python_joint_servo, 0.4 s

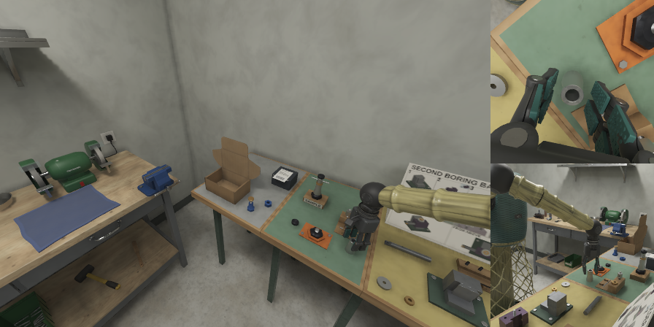R joints 106 19 56 91 -73 -62 -67, 779 0 66, -1 0 -100, 76 65 -1, 50. Torso joints 732. Camera 123 53 724, 69 51 -52, 59 -81 0
arm.servo_j([1.847, 0.338, 0.970, 1.595, -1.282, -1.080, -1.172])
arm.gripper.move(0.050)
torso.move(0.732)

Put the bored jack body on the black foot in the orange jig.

arm.servo_j([1.837, 0.333, 0.960, 1.592, -1.290, -1.064, -1.168])
